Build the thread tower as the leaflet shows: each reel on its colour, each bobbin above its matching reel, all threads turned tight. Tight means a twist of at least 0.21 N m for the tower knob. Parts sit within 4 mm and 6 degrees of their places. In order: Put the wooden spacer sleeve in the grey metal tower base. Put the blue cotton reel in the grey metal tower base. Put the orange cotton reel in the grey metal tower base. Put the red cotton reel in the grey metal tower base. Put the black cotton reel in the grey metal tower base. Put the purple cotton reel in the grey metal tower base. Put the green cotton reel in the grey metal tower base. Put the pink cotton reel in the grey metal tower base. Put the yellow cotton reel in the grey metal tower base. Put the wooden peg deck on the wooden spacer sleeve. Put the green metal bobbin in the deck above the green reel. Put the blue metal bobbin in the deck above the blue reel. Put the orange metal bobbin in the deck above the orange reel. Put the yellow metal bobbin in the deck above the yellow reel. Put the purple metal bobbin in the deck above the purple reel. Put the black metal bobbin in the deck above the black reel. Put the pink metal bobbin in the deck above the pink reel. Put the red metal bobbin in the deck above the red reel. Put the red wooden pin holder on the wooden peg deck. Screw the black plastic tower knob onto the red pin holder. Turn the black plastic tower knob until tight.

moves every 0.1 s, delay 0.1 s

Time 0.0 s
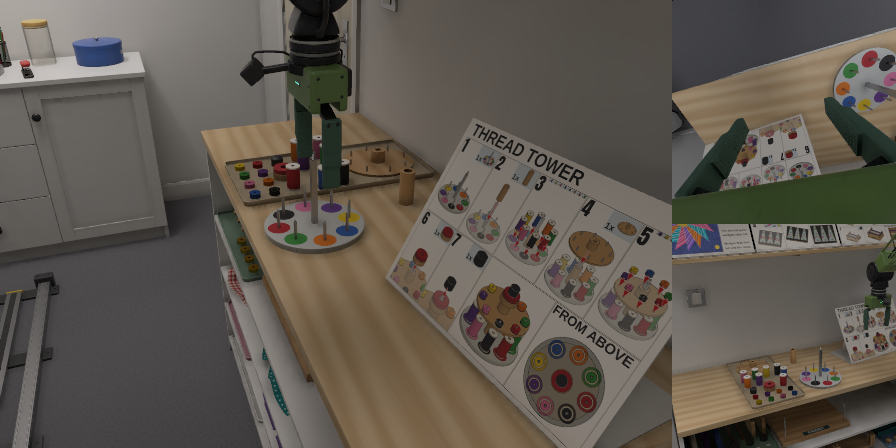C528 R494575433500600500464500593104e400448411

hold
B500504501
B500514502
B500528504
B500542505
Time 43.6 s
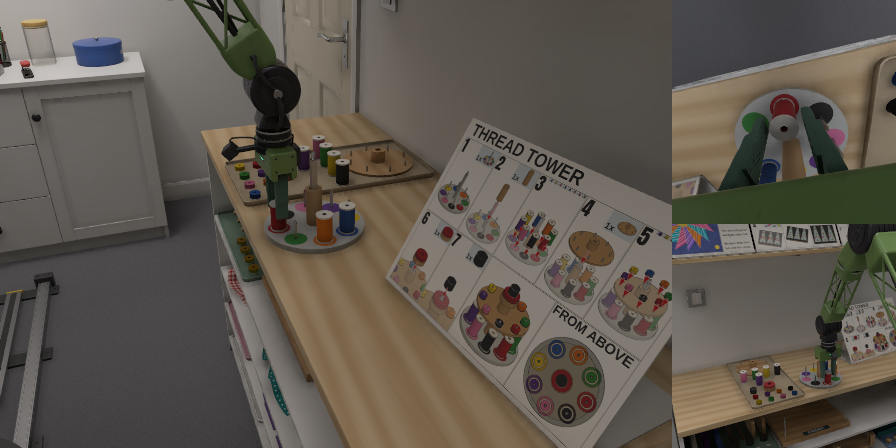C528 R473624491500600500460500592044e407468470

R500499500
R500493500
R500485501
R500478506
R502476513
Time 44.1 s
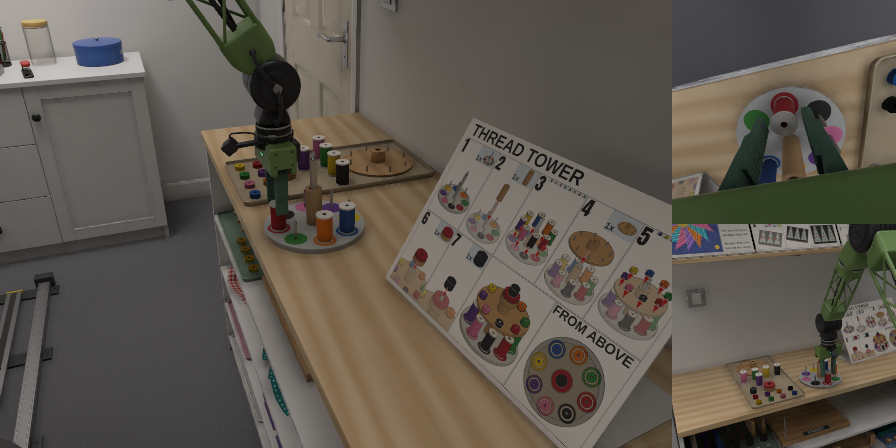C528 R473620492500600500460500592044e404465469

R507483527
R513493540
R519500548
R523500549
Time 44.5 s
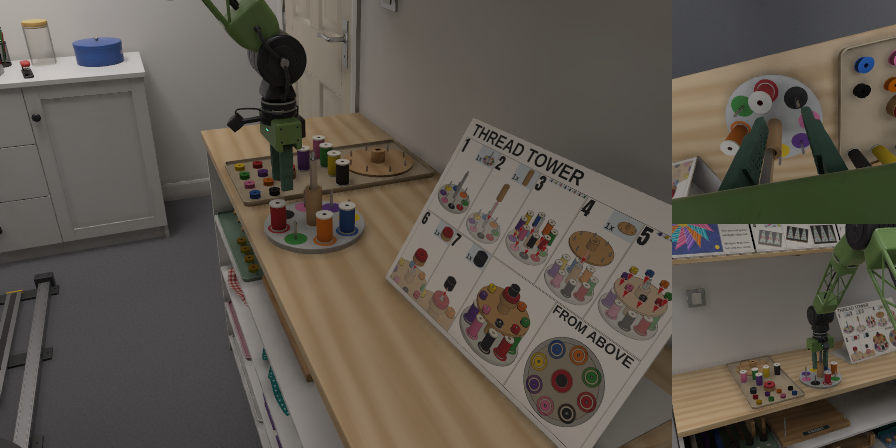C528 R477614505500600500460500592044e404468478

R526501548
R529502547
R530501545
R530501545
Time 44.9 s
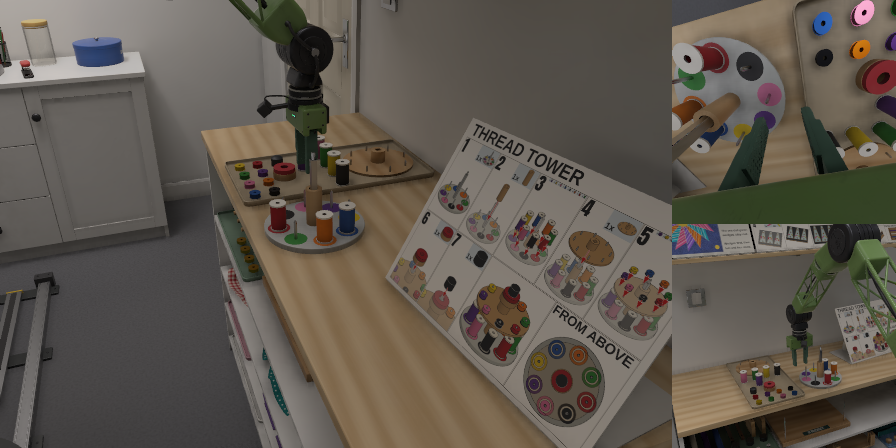C528 R488614526499600499461500592044e410478489

R531501544
R529502540
R522504530
R514506519
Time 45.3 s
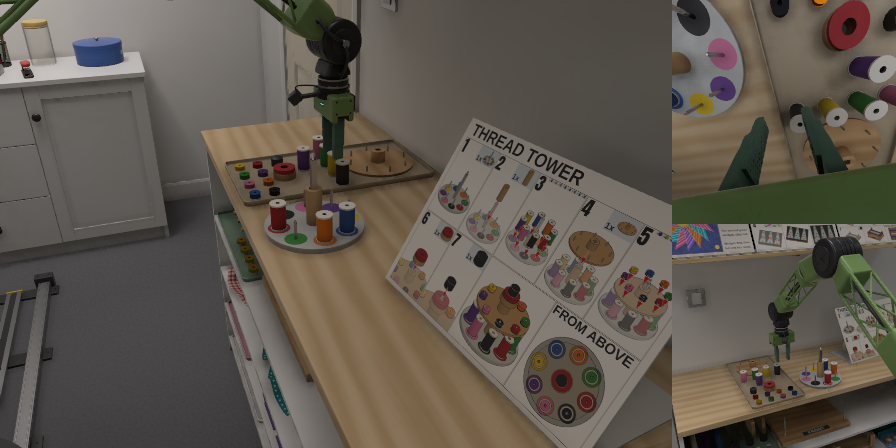C528 R501615544499600499460500592044e416490499

R507506509
R503506503
R500503500
hold
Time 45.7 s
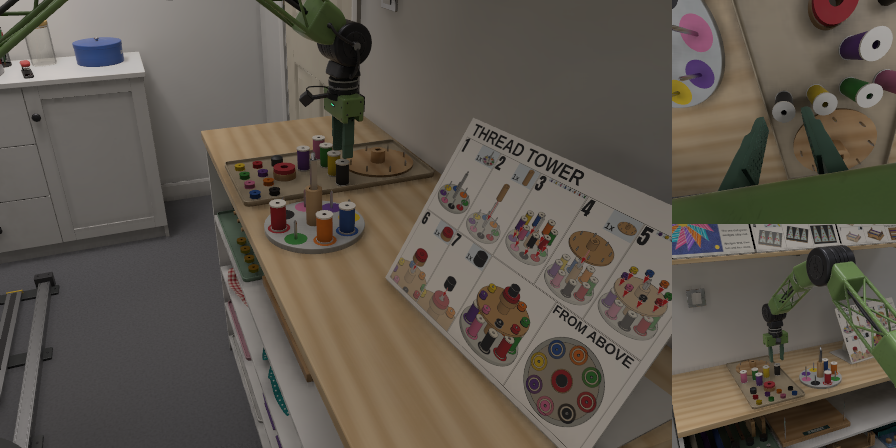C528 R504617547500600500460500592044e418493500

hold
hold
R500506500
R500511500
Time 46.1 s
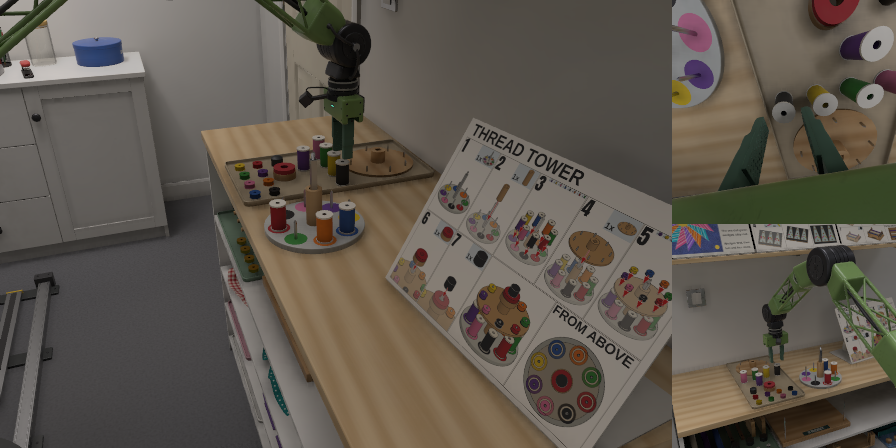C528 R504617547500600500460500592044e418493500

R500517500
R499518500
R500516500
R500510500
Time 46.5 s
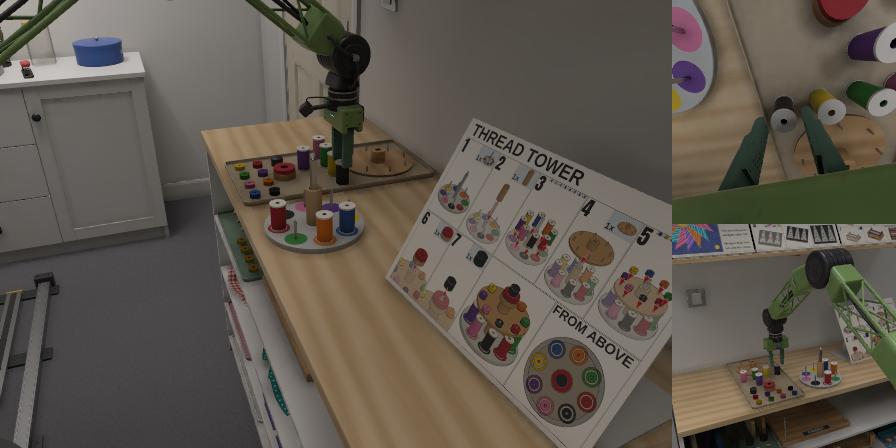C528 R503625547500600500460500592044e420497502

R500504500
R500501500
R500500500500500500460
R500500500500500500460
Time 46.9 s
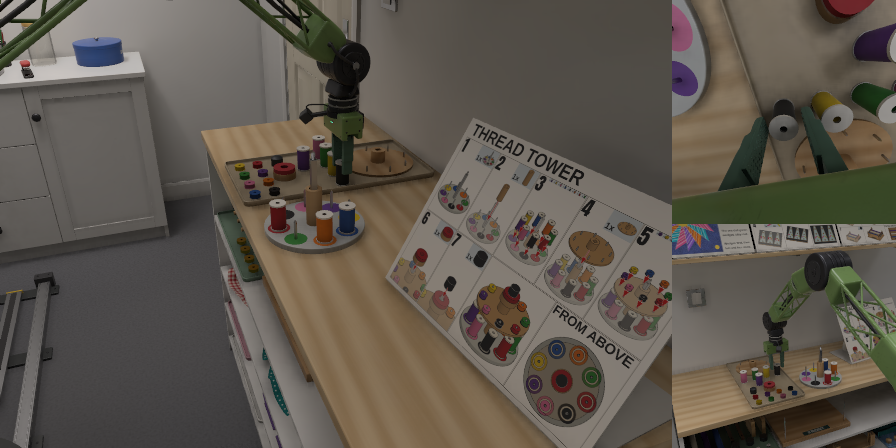C528 R503626547500600500460500592044e420497502

R500500500500500500460
R500500500500500500467
hold
hold
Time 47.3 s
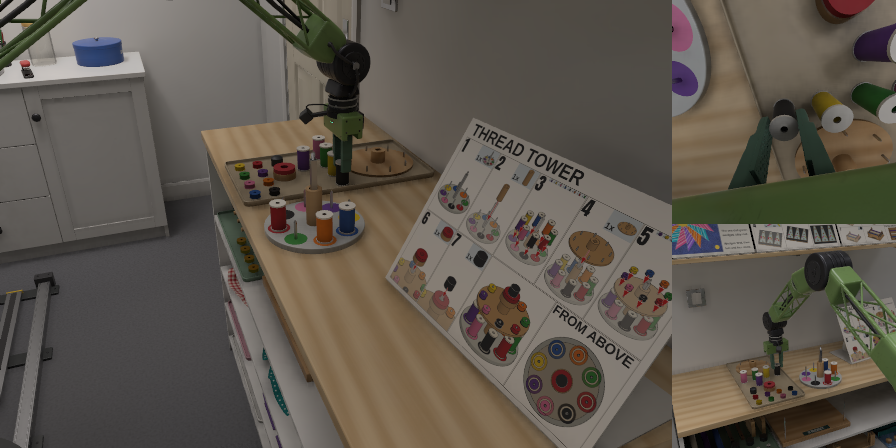C528 R503626547500600500460500592031e420497502

R500499500
R499494499
R498488496
R491482486500499500500
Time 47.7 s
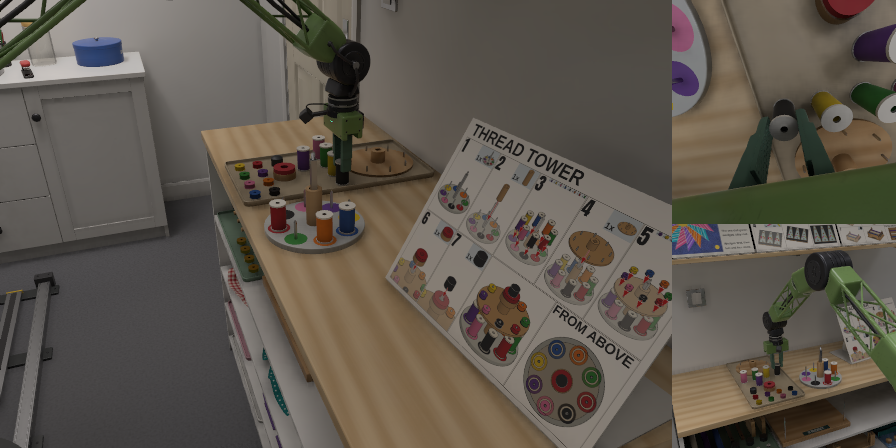C528 R503625547500600500460500592031e419495501

R483481476
R477480468500498500500
R474483463500498500500
R473485460500498500500
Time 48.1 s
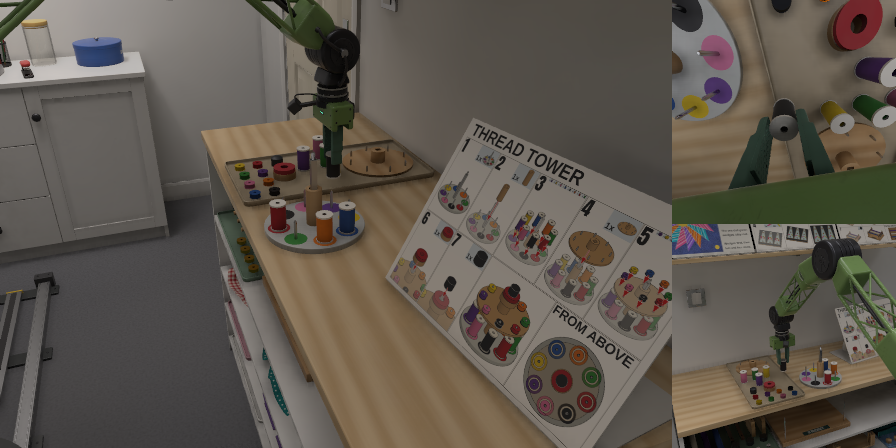C528 R495617536500600500458500591031e412482492

R472486460500497501500
R472489461
R472490460499498500500
R473491462499497500500
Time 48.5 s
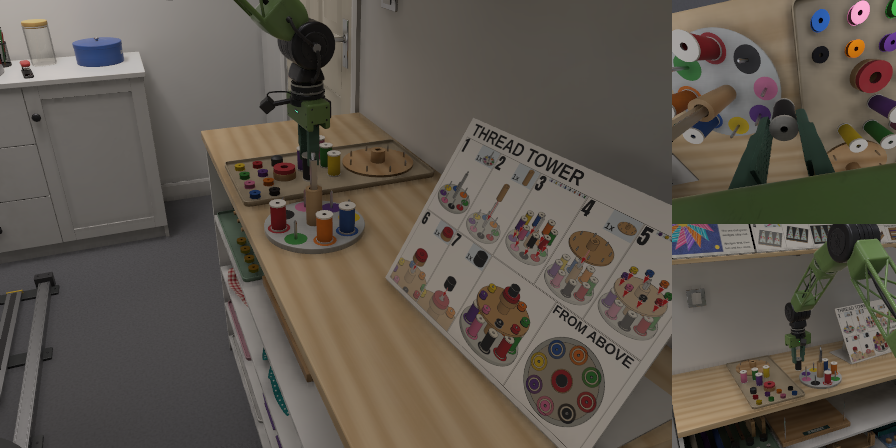C528 R483611519500600501455500590031e404469482

R476494466
R484500476500499501500
R490504486
R496506494
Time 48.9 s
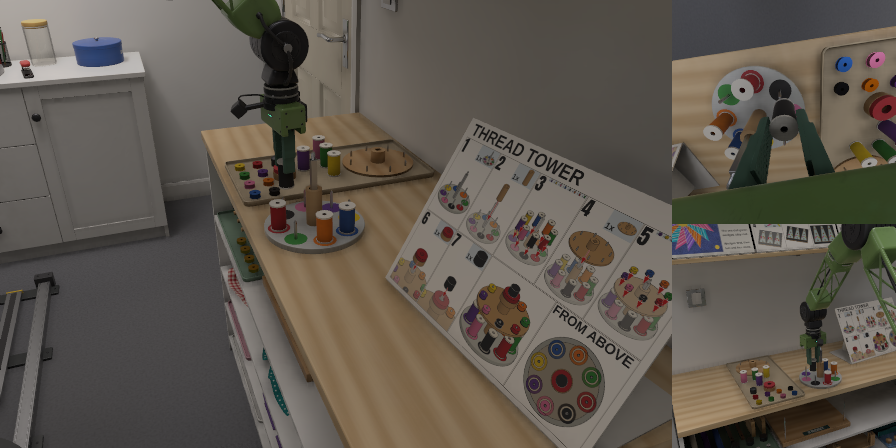C528 R474610506500600500453500588031e400464475

R499505498
hold
R500501500
hold
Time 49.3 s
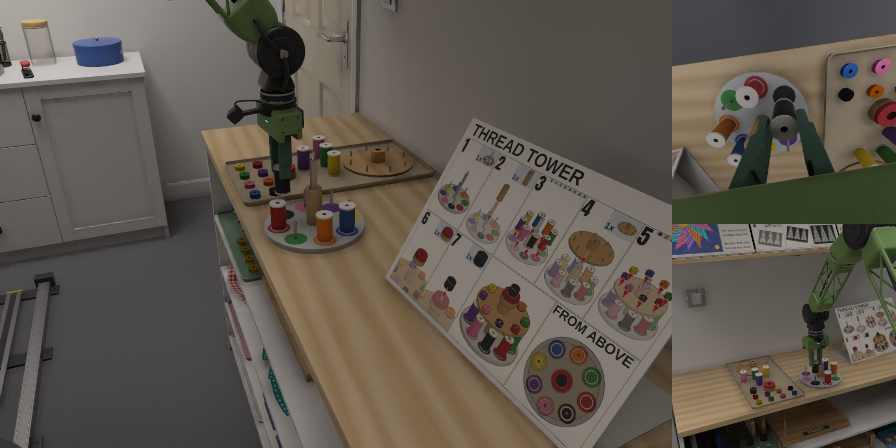C528 R474612505500600500453500588031e400464475

hold
R500504500
R499508500
R500509500
R500508500
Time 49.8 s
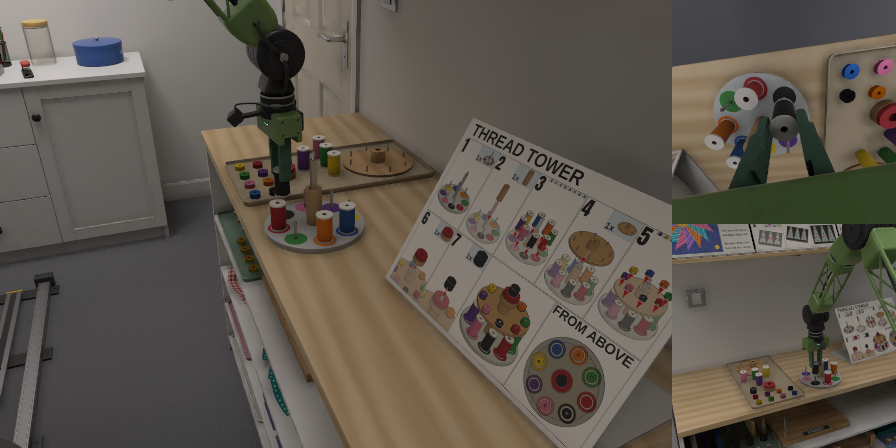C528 R473614505500600500453500588031e402465476

R500511500
R500514500
R500517500
R500518500
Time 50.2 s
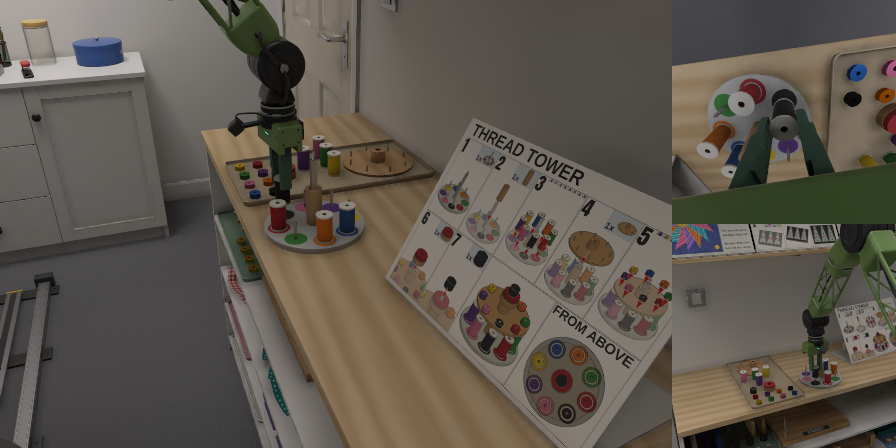C528 R474619505500600500453500588031e405468477

R500515500
R499508500
R500503500
hold
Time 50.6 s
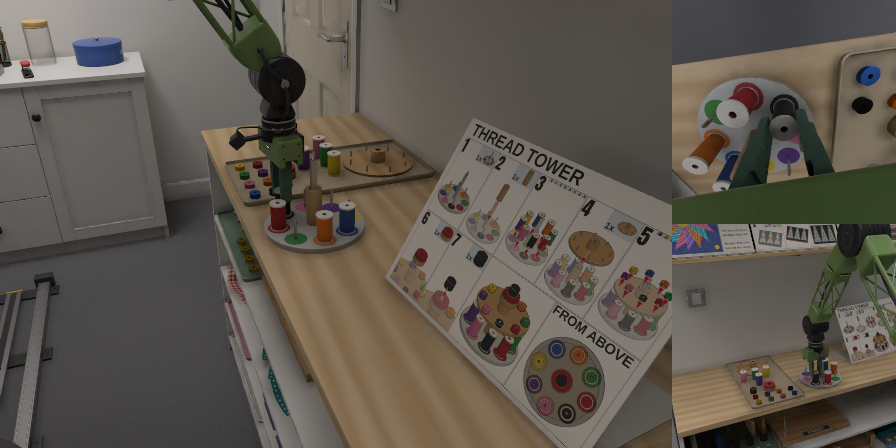C528 R473624505500600500453500588031e407471478

hold
hold
R500500500500500500513
hold
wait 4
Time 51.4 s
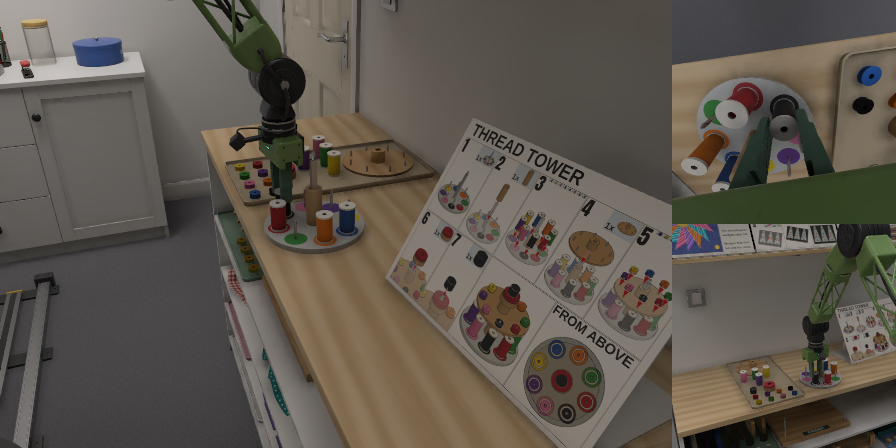C528 R474624505500600500453500588033e407471478

hold
hold
R500496500
R500489500
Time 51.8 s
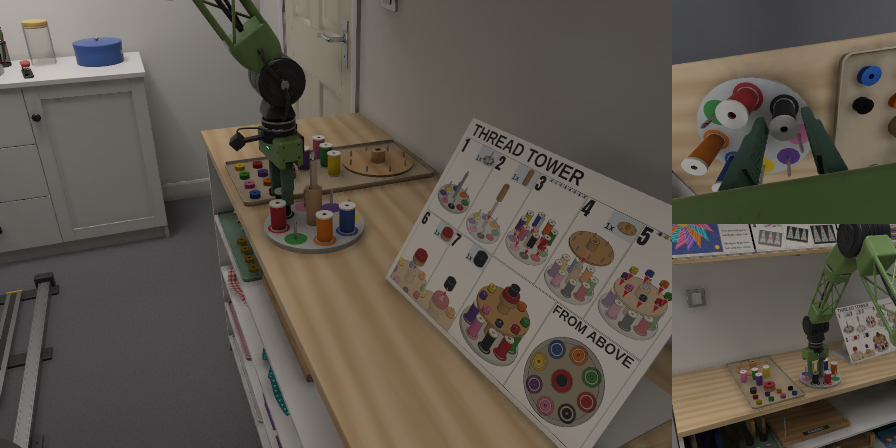C528 R474624505500600500453500588044e407470478

R500482503
R501476508
R502478520
R503488535
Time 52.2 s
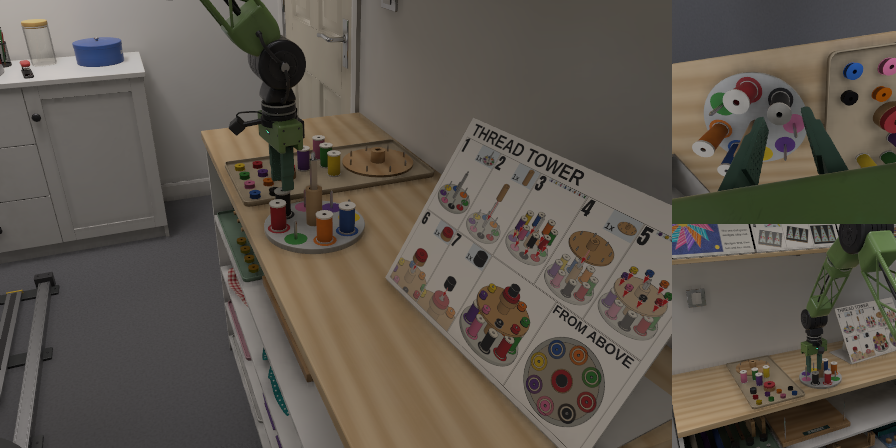C528 R474615509500600500453500588044e402467478

R505498548
R506501553
R506500554
R506501554
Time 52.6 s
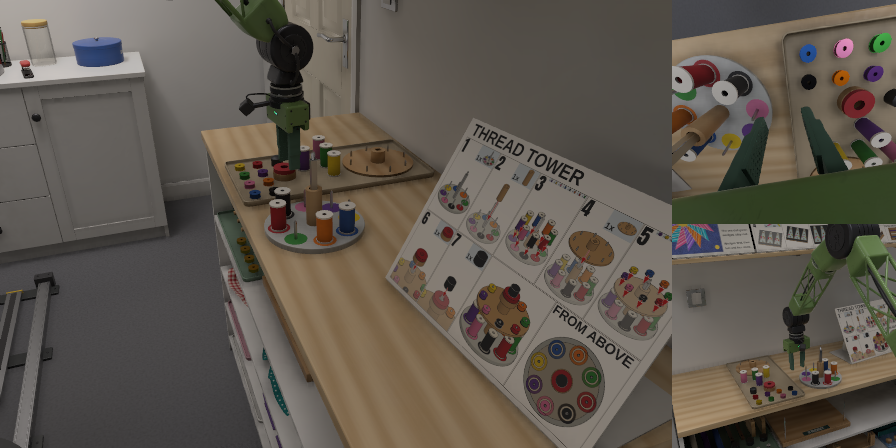C528 R476614531500600500453500588044e402472491

R505501554
R506501554
R505501553
R505501551
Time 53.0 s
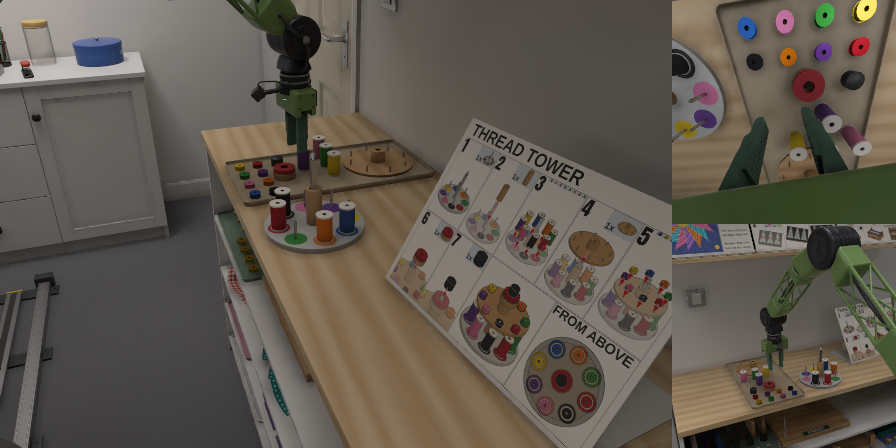C528 R479614555500600500453500588044e403480505

R504502542
R504505529
R502507516
R501506507
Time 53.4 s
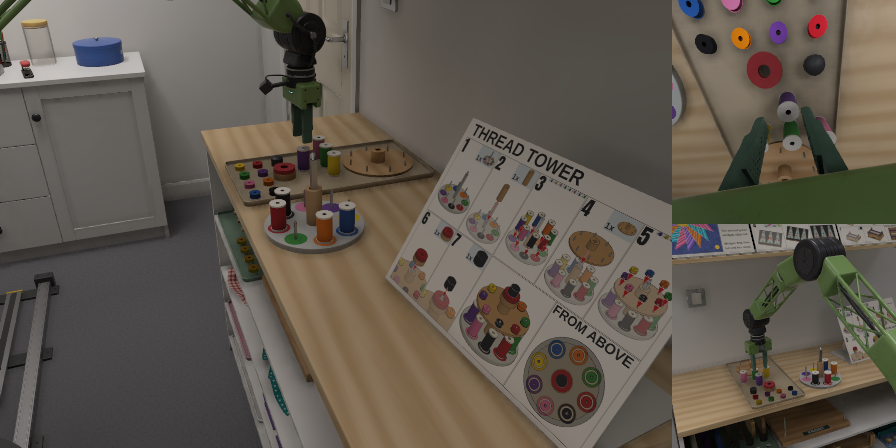C528 R480616568500600500453500588044e404486513

R500503501
R501502499
R500501500
hold
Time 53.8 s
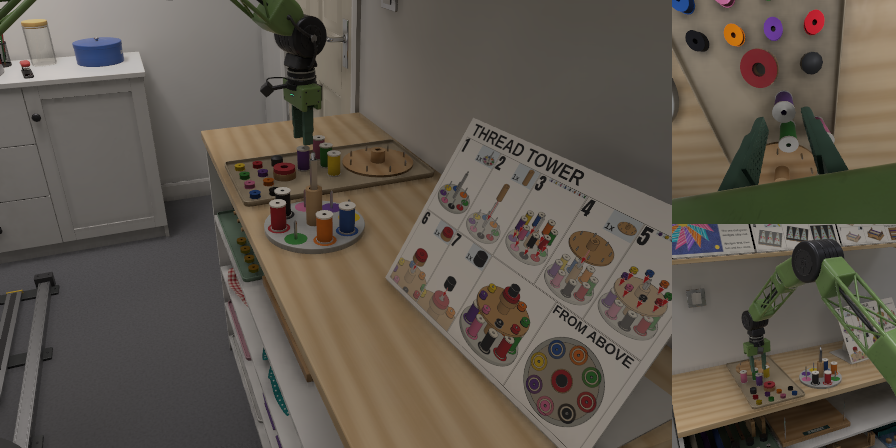C528 R480617569500600500453500588044e404487513

hold
R500505499
R500511499
R500517500
R500519500
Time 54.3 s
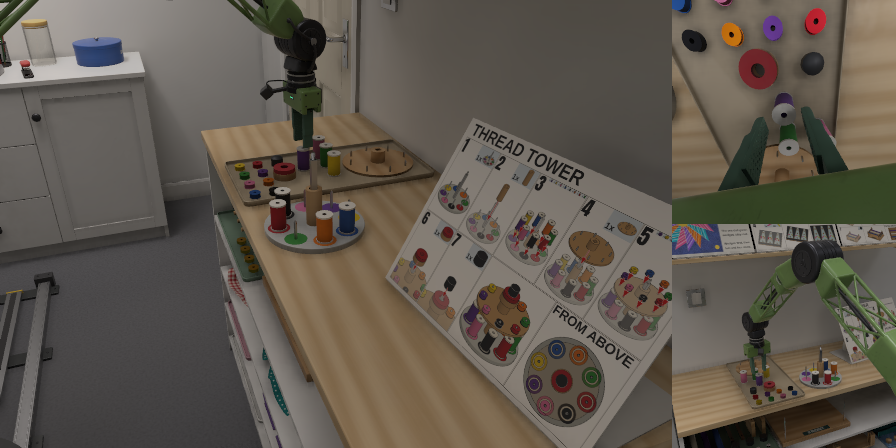C528 R480621568500600500453500588044e406489514

R500515500
R500509500
R500504500
hold
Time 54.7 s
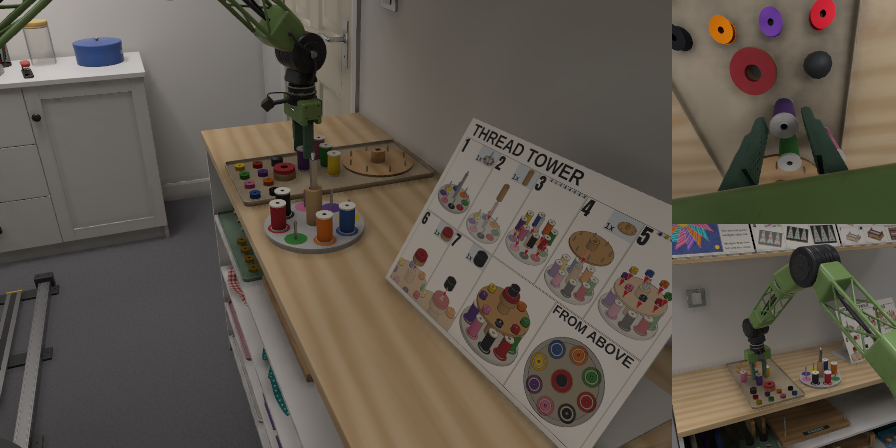C528 R480626569500600500453500588044e407491515

R500500500500499500460
R500500500500499500460
R500500500500500500460
R500500500500500500466
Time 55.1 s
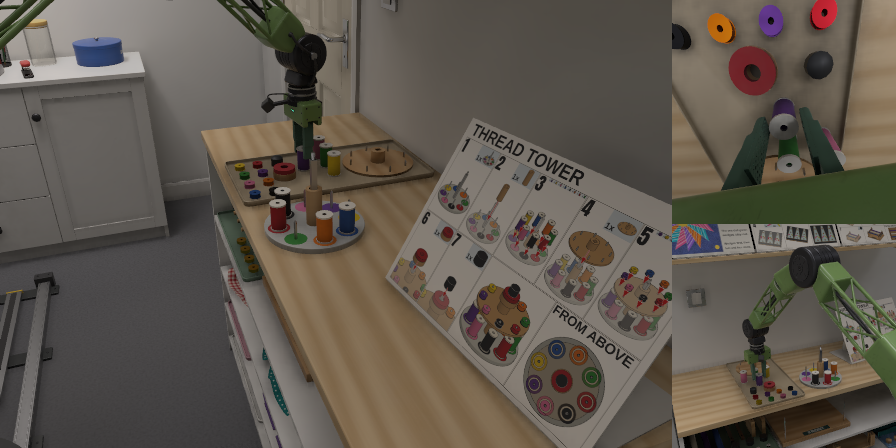C528 R480626569500600500452500588031e407491515

hold
hold
R500499499
R501495497
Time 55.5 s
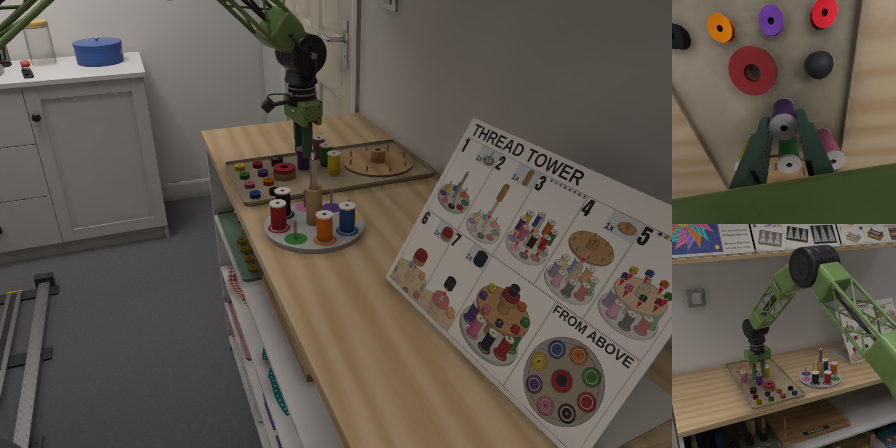C528 R480626569500600500452500588030e407491515

R502490493
R506486481
R510485468
R513485458
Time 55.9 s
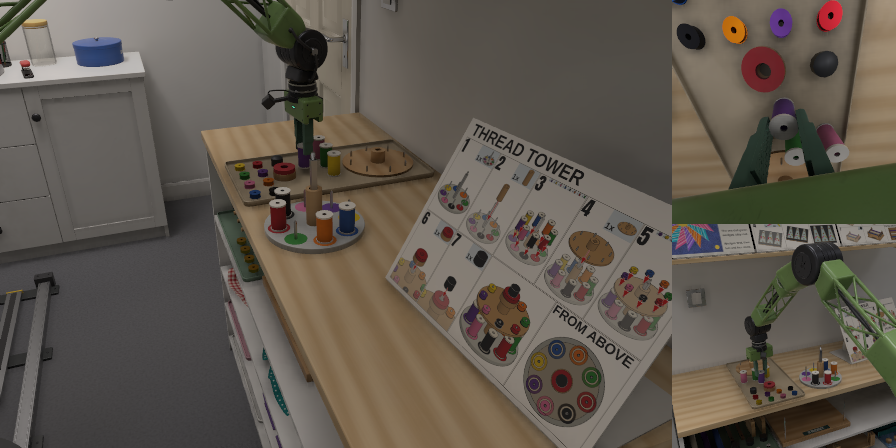C528 R482622563500600500452500588030e407487509

R515486453
R516486451
R516487450
R516488450
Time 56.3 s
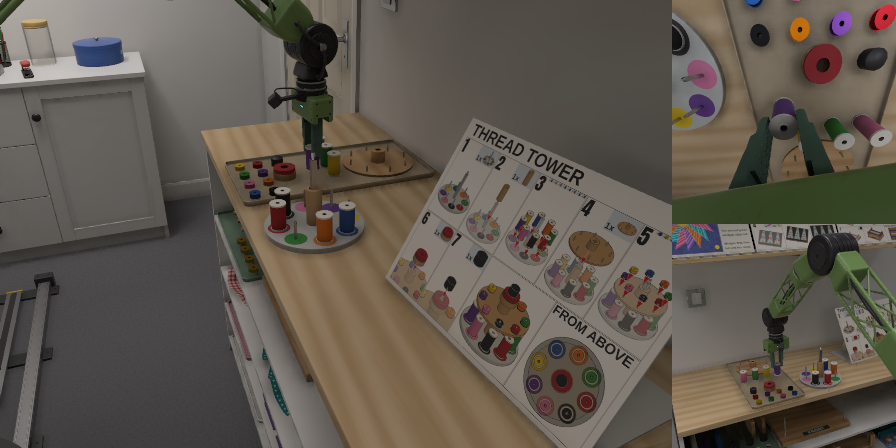C528 R489616542500600501452499588030e409481495

R516489451
R515489453
R514492456
R511495467
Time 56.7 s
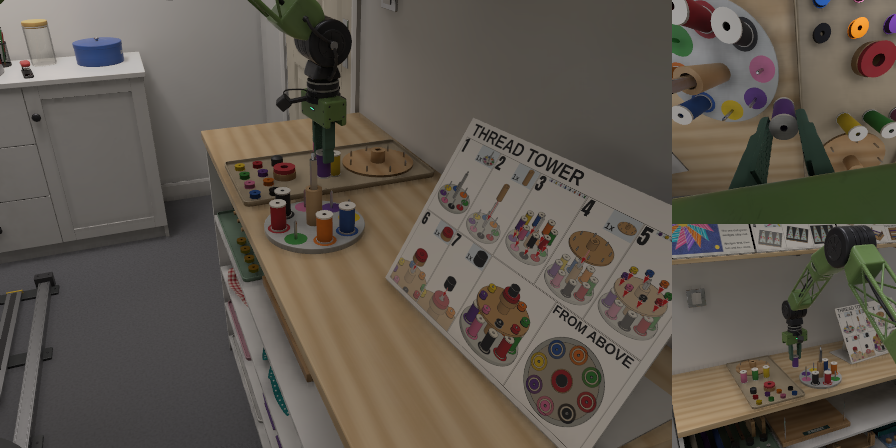C528 R495611521500600501452499588030e412477483

R507499479
R503503490
R501504497
R500503500
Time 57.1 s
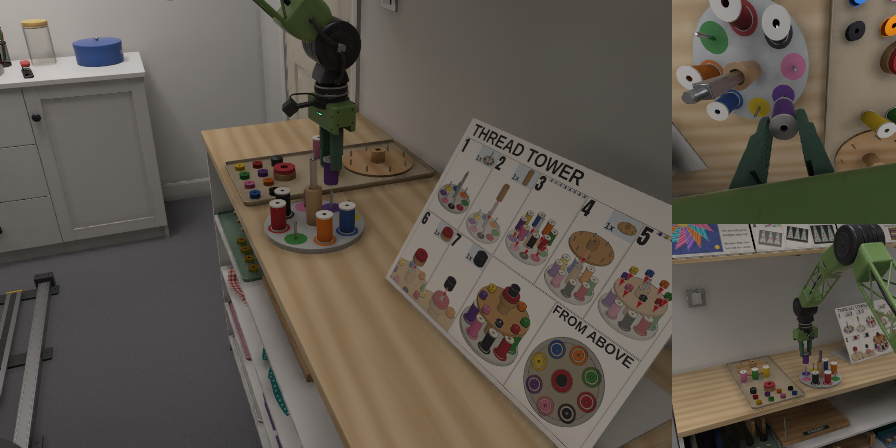C528 R498611513500600500452500588030e413477479

hold
hold
R500500501
hold
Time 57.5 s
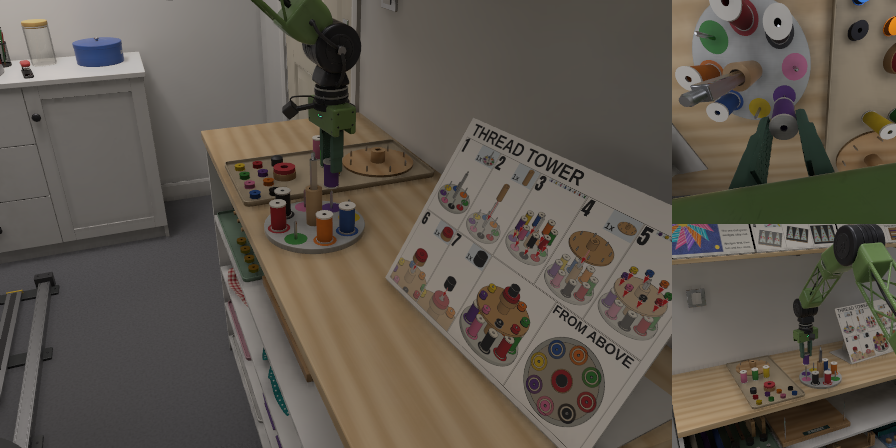C528 R498612513500600500452500588030e413477480

hold
R500504500
R500508500
R500509500
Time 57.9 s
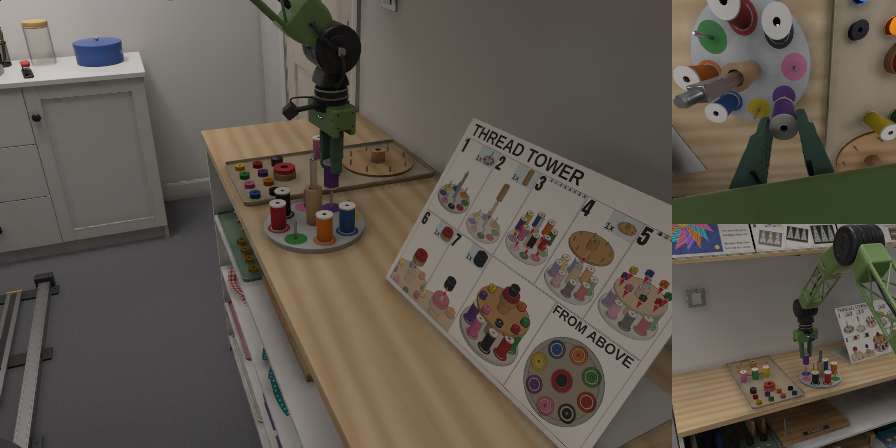C528 R498613513500600500452500588030e414478480

R500508500
R500511500
R500515500
R500517500
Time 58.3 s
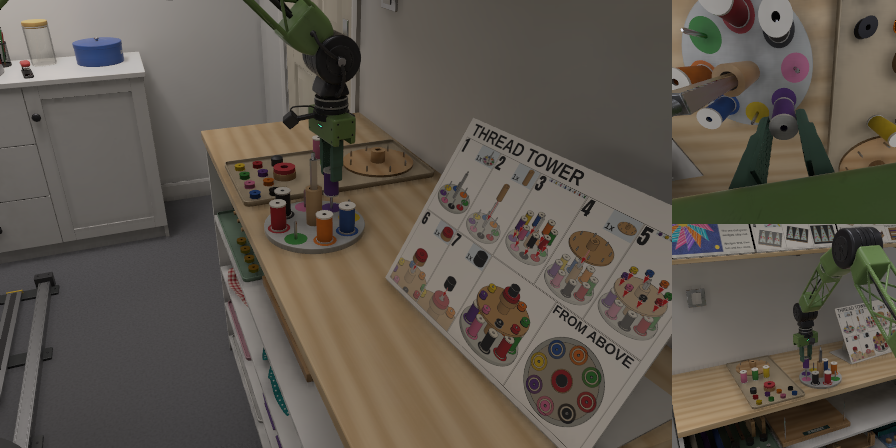C528 R498618513500600500452500588030e416480481

R500517500
R500514500
R500509500
hold
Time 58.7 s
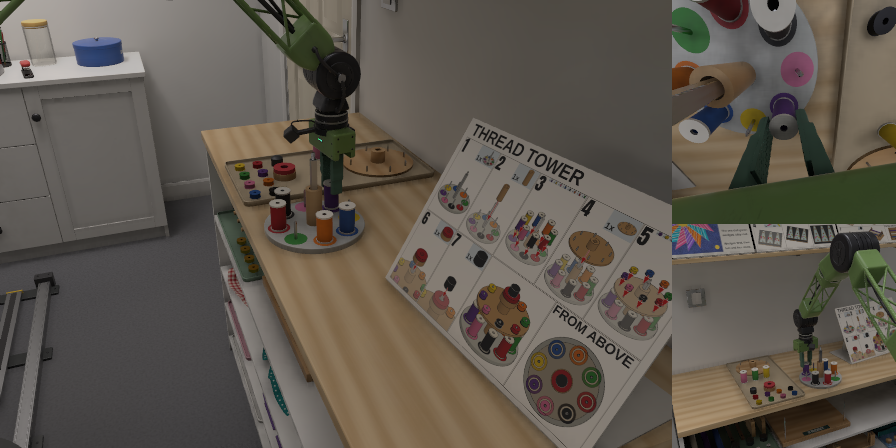C528 R498624513500600500452500588030e418483482

R500501500
hold
hold
R500500500500501500514
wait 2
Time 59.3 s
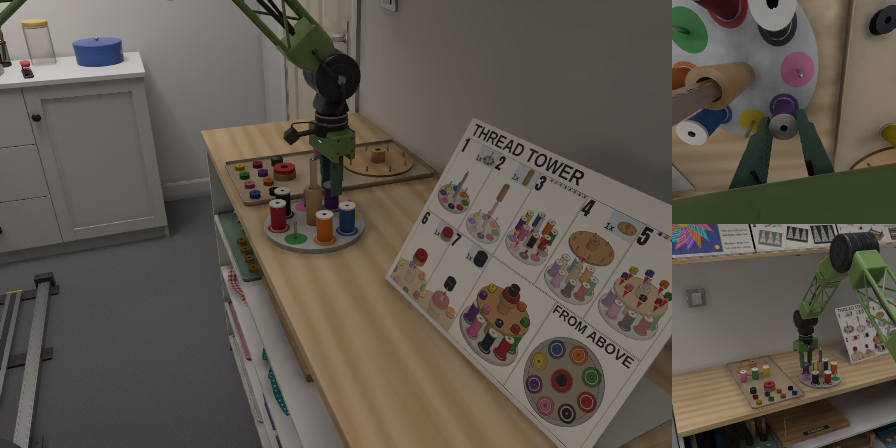C528 R498624513500600500453500588034e418483482

hold
hold
hold
R500497500
R500490500
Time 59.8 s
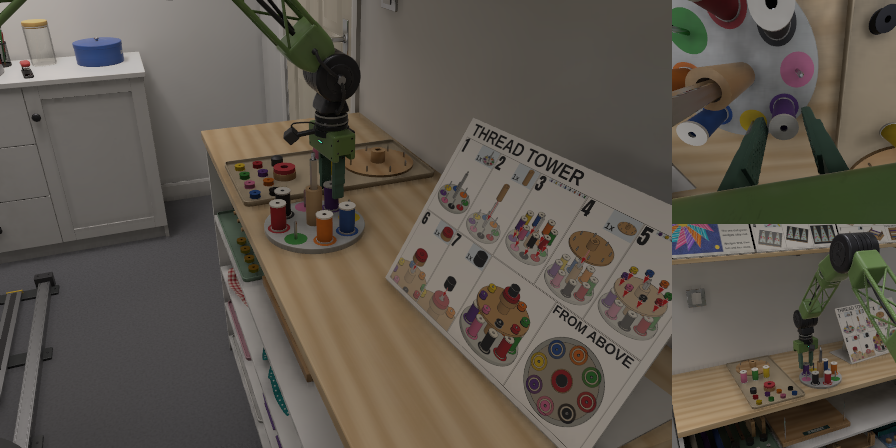C528 R498624513500600500453500588044e418483481

R500482503
R499476508
R499478519500501500500
R498487533500502500500
